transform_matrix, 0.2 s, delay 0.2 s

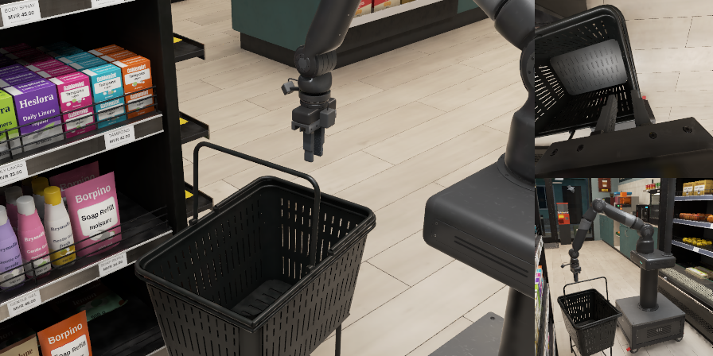R 629 -30 629, 0 0 -100, 22 -98 0, 27. Camera -465 1041 1386, 67 -57 -47, -66 -76 -2
matrix: 0.977 0.215 0.000 0.629 0.215 -0.977 0.003 -0.030 0.000 -0.003 -1.000 0.629; gripper: 0.027

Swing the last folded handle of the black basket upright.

matrix: 0.976 0.216 0.004 0.633 0.216 -0.976 0.002 -0.052 0.004 -0.001 -1.000 0.564
